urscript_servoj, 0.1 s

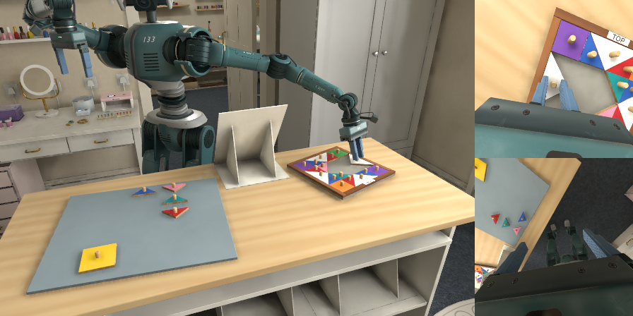R joints 118 10 -91 83 -63 97 -105, 416 18 405, 0 0 -100, 0 -100 0, 110. L joints 107 134 -122 44 -76 49 -22, -127 807 40, 11 31 -94, 94 -34 0, 24. Torso joints 484. Base. Camera 1074 1006 613, -76 -47 -45, -51 86 -4
servoj([2.0672, 0.1770, -1.5829, 1.4551, -1.0914, 1.6976, -1.8354]) # right
rq_move(0) # right
servoj([1.8722, 2.3435, -2.1353, 0.7706, -1.3340, 0.8611, -0.3812]) # left
rq_move(200) # left
set_torso([0.484])
set_base([0.000, 0.000, 0.0000])

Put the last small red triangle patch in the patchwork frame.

servoj([1.8510, 2.3472, -2.1233, 0.7886, -1.3314, 0.8647, -0.3702]) # left
set_base([0.000, 0.000, 0.0002])
